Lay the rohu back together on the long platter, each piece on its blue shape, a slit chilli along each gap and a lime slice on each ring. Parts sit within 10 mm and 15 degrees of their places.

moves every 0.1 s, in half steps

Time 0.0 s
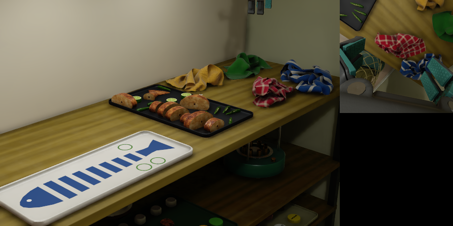C521 R575588720500600501535499594112e688490738

hold
R500510500
R500528500
R499558498
R499586498e471520513
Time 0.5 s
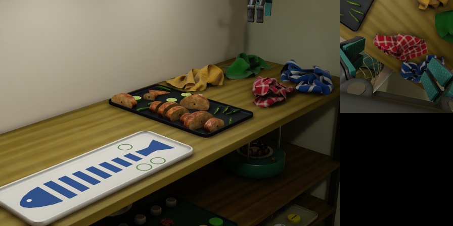C521 R575597720500600501535499594112e685491738

R499600498e464528516
R500602500e460528514
R500586500e465524509
R499560498e475516507
R499532498e486508504
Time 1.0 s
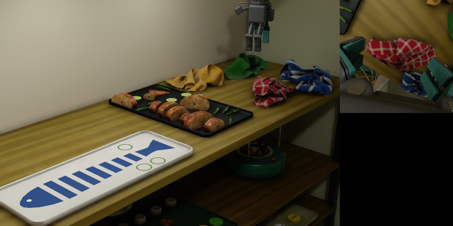C521 R575619720500600501534499594112e675498742

Re496502502
R502500499
hold
hold
B500500502
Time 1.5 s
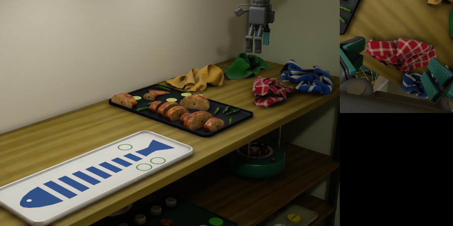C521 R575620720500600501534499594112e675498742

B500500507
B500500514
B500500521
R497500497 B500500528
B500500534
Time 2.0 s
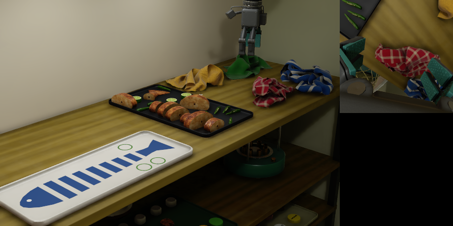C521 R565620709500600501527500596112e665498739

B500500541
B500500547
R498498496 B500500552
B500500557
B500500563
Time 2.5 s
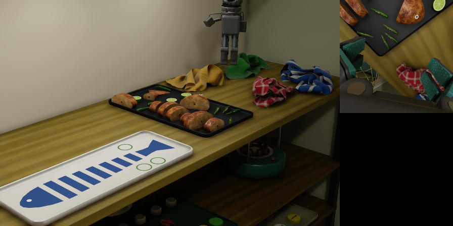C521 R545620679500600501508499600112e639498729

R501500497 B500500568
B500500571
B500500574
B500500577
B500500579
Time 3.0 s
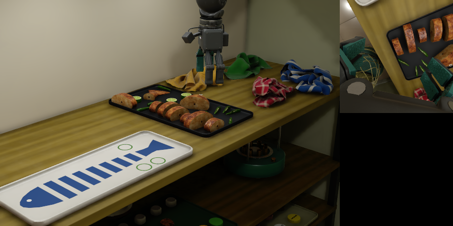C521 R528620630500600500480499598112e604498704

B500500582
B500500582
R501498497 B500500583
B500500583
B500500582
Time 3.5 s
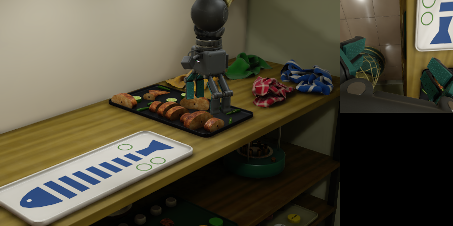C521 R524620577499600500453499588112e574498666

B500500581
B500500580
B500500578
B500500575
B500500570
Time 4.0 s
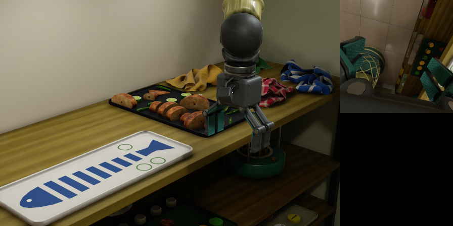C521 R539620518499600500427499568112e558498622

B500500565
B500500562
R501500502 B500500557
B500500553
B500500546
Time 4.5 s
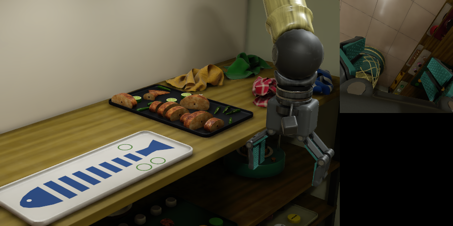C521 R560620483499600500414499550112e556498588

B500500540
R498500501 B500500534
B500500527
R499498503 B500500520
B500500513
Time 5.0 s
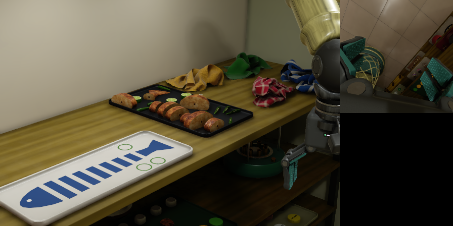C521 R572620468499600500409499541112e557498570

B500500506
R501500502 B501500499
B503500491
B506500483
B509500476
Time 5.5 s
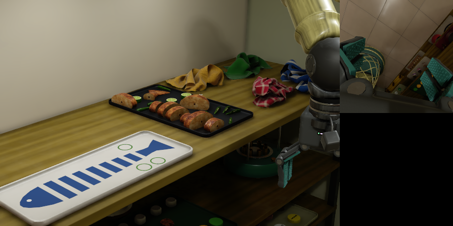C521 R568620470499600500410499543112e556498571

R498500501 B511500469
B513500461
B516499454
B519499448
R498500501 B521499443
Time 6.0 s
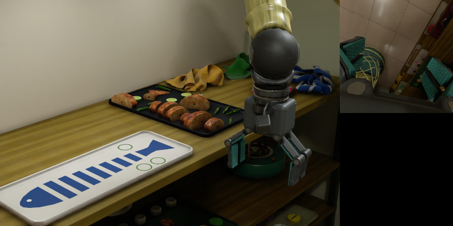C521 R545620488499600500418499558112e551498588

B522499437
B524499433
B526498428
R500500500500502500500 B527498423
B528498422
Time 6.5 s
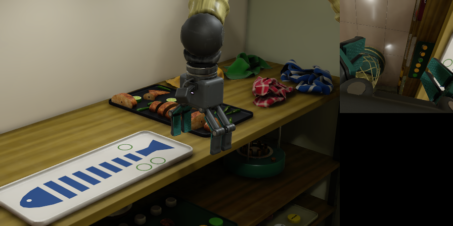C521 R515620525499600500438500578112e548498618

B529498420
B529498419
B529498418
B530498418
B529498419
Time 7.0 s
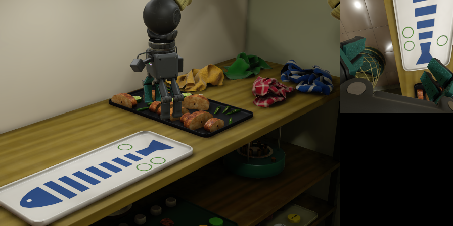C521 R495620574499600500465500594112e555498653

B529498420
B528498424
B527498425
B525498430
B524498434
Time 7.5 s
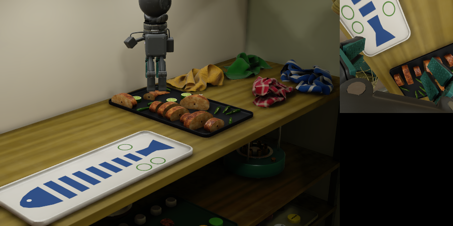C521 R491620623499600500493500600112e571498682

B521498441
B520498445
B518498451
R499500498 B516499458
R498500496 B513499466
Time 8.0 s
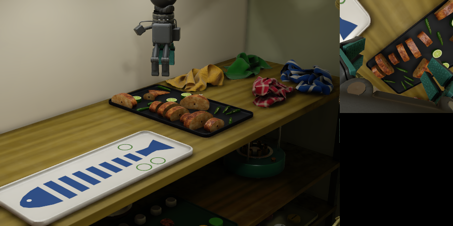C521 R495620653499600500511500599112e587498699

B510499471
B507499478
B505499485
R500498496500498500500
hold
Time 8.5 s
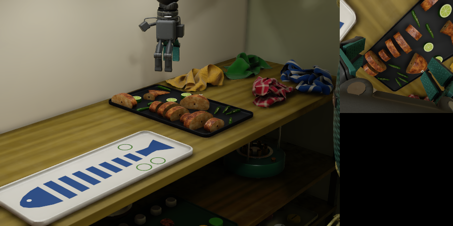C521 R498620664500600500517500599112e593498704

hold
hold
hold
hold
R500500500
hold
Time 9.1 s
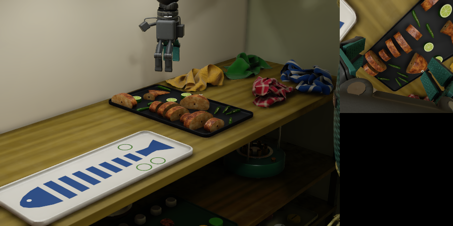C521 R498620664500600500517500599112e593498703

hold
R500512504500500500460 B500500500
R500528515500500500460
R500542539500500500460
R500550564500500500460e502534534
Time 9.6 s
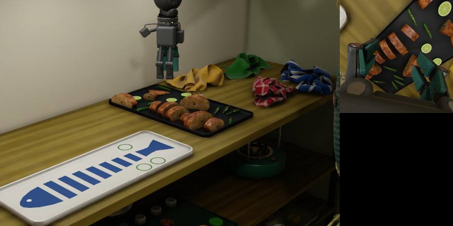C521 R498627670500600500517500599072e592501705

R502552578500500500471e507540541
R502550582e509540540
R501550581e508540538
R501554574
R500552559
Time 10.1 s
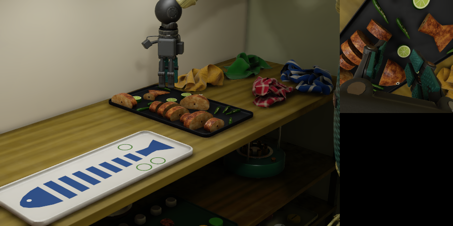C521 R499642692500600500517500599050e593512716

R500548539
R500534520
R501522506
R500510500
R502502499500500500500
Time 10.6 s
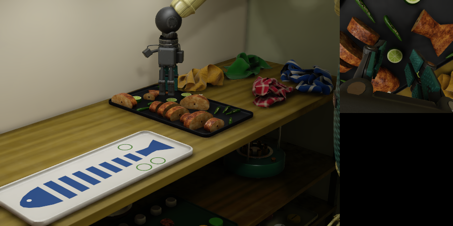C521 R499649696500600500517500599050e591516718

hold
hold
R499498498
hold
R499498498
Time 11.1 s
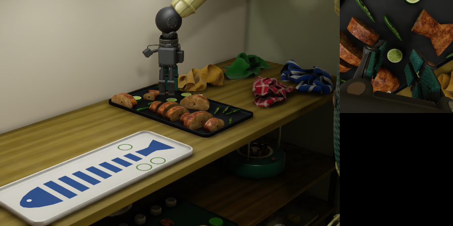C521 R499649696500600500517500599050e591516718

R498498496
Re502504505
hold
hold
hold
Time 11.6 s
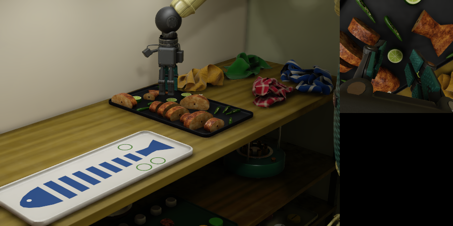C521 R499649696500600500517500599050e591517718

R502512499
R504526500
R504532500
R502530499
R499520498
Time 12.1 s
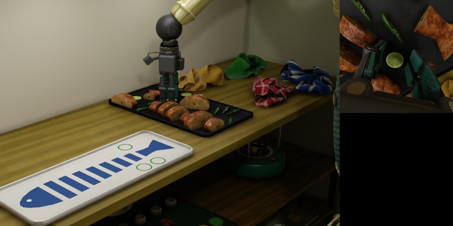C521 R499656696500600500517500599050e588519718

R499512498
R500506500
R502504499
hold
hold
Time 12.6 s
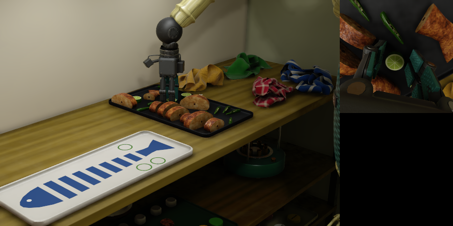C521 R499658696500600500517500599050e587520718

R499498498500500500485
hold
hold
hold
R500494500
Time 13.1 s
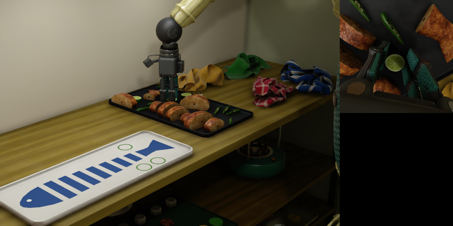C521 R499657696500600500517500599037e587520718

R500468500e520490504
R501442493e529480502
R500444461e513468485
R495460425500502500500e488464468
R491476403500504500500e469464455
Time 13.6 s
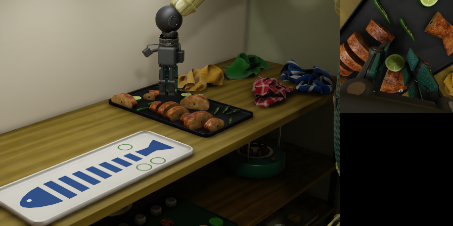C521 R498646685500600500518500598037e590514715

R492484394500504500500e459466448
R494488395500504500500e456470445
R494492395500504500500e455474444
R493494391500504500500e453476440
R493496391499506498500e452480438
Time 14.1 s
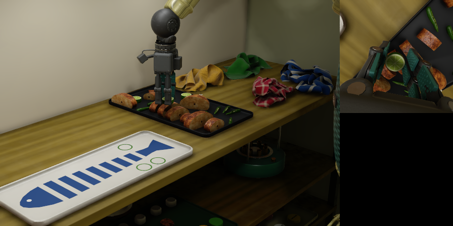C521 R496643656500600501522499597037e577505699

R494498393e452482436
R494498393498504501500e454482433
R493498396498506501500e456484432
R493500396e455488430
R494502393500504500500e456492427
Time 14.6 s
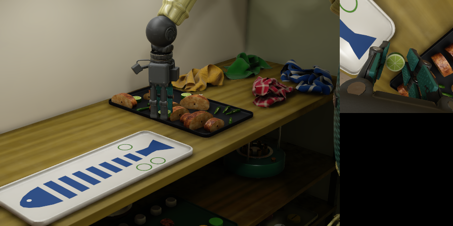C521 R495644627500600500526500596037e564500679

R494504393500506500500e458494427
R492506394e458496422
R493506396498504501500e460498421
R493510396498506501500e463502422
R494512400e465506422
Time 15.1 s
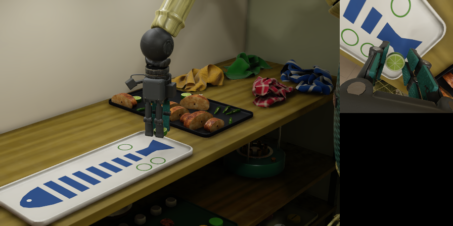C521 R493646598500600500531500595037e553499657

R495516410500504500500e467510432
R495516430500506500500e473512444
R497518455e480510461
R498518477
R498510490498500501500
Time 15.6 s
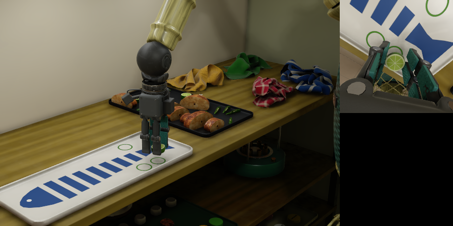C521 R492651583500600500534500594037e546502642

R499502498
hold
hold
hold
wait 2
R501500502
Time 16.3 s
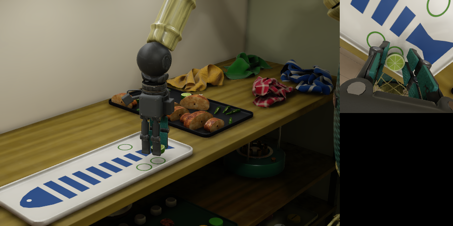C521 R492651583500600500534500594037e546502642

hold
hold
hold
R498514496
R499526494
R500528496
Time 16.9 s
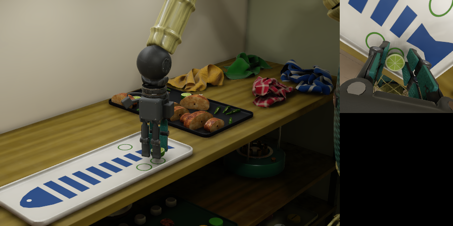C521 R492654583500600500534500594037e544503641

R499520498
R500512500
R500506500500500500512
hold
hold
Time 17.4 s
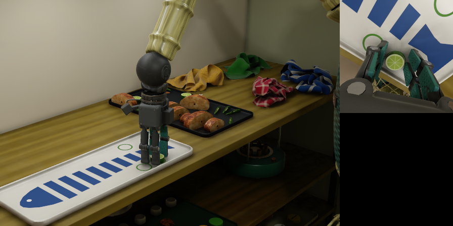C521 R491657583500600500534500594049e543505639

R502500499
R502496499
R500480500
R500464504e518484520
R507460530500498500500e525480541
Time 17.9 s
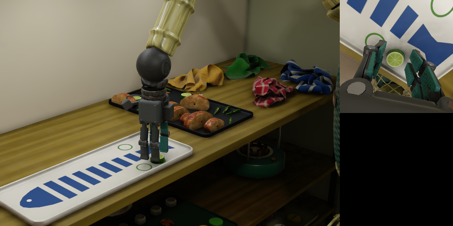C521 R491653583500600500534500594049e545503641

R512466560500494500500e532482560
R512476585500488500500e535486578
R516484598500482500497e537494591
R516488605500480500500e541498596
R517492606500480500500e544504594
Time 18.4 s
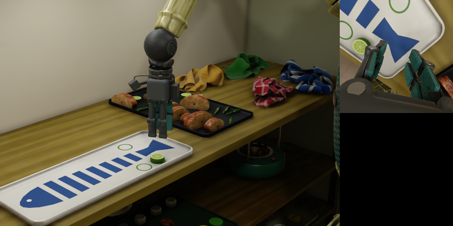C521 R495646606499600500522501598046e555500663

R517492606502480499500e546508593
R517494606502480499500
R516496605500478500500
R516496605500478500500e554516585
R517498606502480499500e556520585
